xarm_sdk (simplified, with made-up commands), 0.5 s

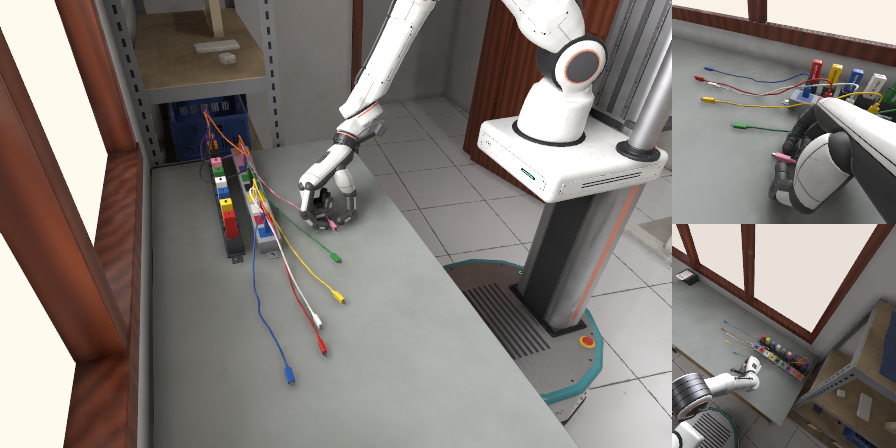R 627 18 -1, -5 47 -88, 99 11 1, 7, tips 25 46 155, 25 88 157, 9 61 105, -14 57 94, -30 55 85. Base. Camera 882 820 651, -25 -76 -61, -95 31 0
arm.set_servo_cartesian([626.7, 17.6, -1.5, 179.5, -28.1, 96.6])
arm.set_gripper_position(46)
arm.move_thumb(24.6, 45.8, 154.5)
arm.move_index(25.2, 87.5, 156.8)
arm.move_middle(8.9, 61.4, 104.7)
arm.move_ring(-13.7, 56.8, 93.9)
arm.move_little(-30.0, 55.1, 84.5)
base.move(0.0, 0.0, 0.0)

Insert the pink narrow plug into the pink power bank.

arm.set_servo_cartesian([626.7, 17.8, -1.5, 179.5, -28.0, 96.6])
arm.set_gripper_position(0)
arm.move_thumb(23.6, 50.8, 154.5)
arm.move_index(25.2, 82.5, 156.7)
arm.move_middle(8.8, 61.6, 105.0)
arm.move_ring(-13.8, 56.8, 93.6)
arm.move_little(-30.1, 55.4, 84.2)
